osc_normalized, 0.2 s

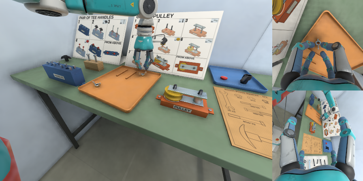R 297 -252 317, 24 88 -40, 97 -24 4, 126, tips 0 -73 123, 72 0 123, 0 72 123, -72 0 123. L 539 287 54, -1 1 -100, -2 -100 -1, 26, tips 0 20 123, 19 0 123, 0 -20 123, -19 0 123. Base. Head 35 34. Camera 149 51 223, 68 47 -56, 57 -82 0

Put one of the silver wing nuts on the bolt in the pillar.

[0.000, 0.000, 0.000, 0.000, 0.000, 0.000, -1.00, 0.000, 0.000, 0.000, 0.000, 0.000, 0.000, 0.000, 0.000, 0.000, 0.000, 0.000, 0.000, 0.001, 0.001, -0.022, 0.000, 0.000, 0.000, 0.57, 0.000, 0.000, 0.000, 0.000, 0.000, 0.000, 0.000, 0.000, 0.000, 0.000, 0.000, 0.000, 0.000, 0.000, 0.000, 0.000, 0.000]
